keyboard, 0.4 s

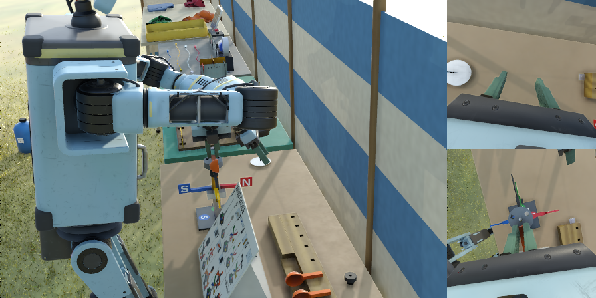R -84 695 1541, -3 94 34, 99 0 11, 11. L 81 819 1759, 50 87 -2, -1 -2 -100, 60. Base. Camera 1644, -3 41 91, 100 7 0

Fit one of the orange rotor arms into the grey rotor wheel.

R> f11 x11
